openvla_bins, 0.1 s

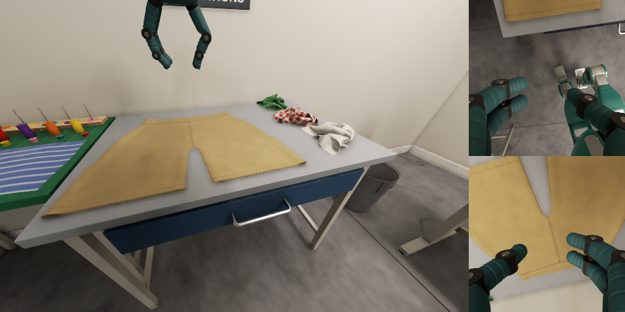R -113 -206 333, -9 69 72, -99 0 -13, 44, tips 0 -31 146, 12 30 146, -12 30 147. L -254 -44 99, 0 81 58, 99 -6 9, 44, tips 0 31 146, 12 -30 147, -12 -30 147. Base. Head -26 35. Camera 1051, 0 -81 -58

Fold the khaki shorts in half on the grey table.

128 128 128 128 128 128 89 128 128 128 128 128 128 128 128 128 128 128 128 128 128 128 89 128 128 128 128 128 128 128 128 128 152 126 133 128 128
